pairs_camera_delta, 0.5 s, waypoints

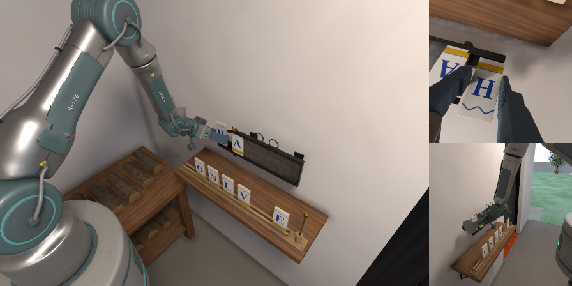R 4 -41 1027, 60 11 79, -69 -42 58, 54. Camera 840, -7 -77 -64

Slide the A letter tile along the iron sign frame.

position x=+19 y=+19 z=+3 rotation rx=-0.2 ry=+0.3 rz=-0.3 grip=-12
